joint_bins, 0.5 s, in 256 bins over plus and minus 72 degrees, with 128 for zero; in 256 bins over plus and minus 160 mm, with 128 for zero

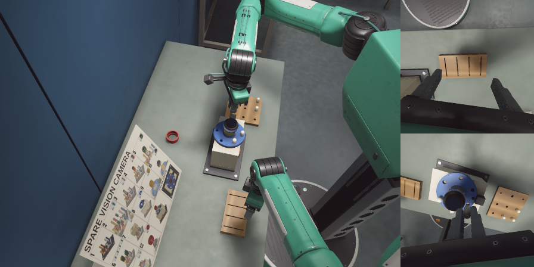R joints 71 58 -74 128 82 -96 -114, 447 -247 266, 0 0 -100, 3 -100 0, 13. L joints 91 27 -111 117 -100 71 -125, 452 61 177, 1 0 -100, 60 80 0, 90. Torso joints 802. Base. Camera 724 383 1115, -14 -54 -83, -98 21 3

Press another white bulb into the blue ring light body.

122 111 120 112 114 134 101 0 128 128 128 128 128 128 128 210 128 128 128 128
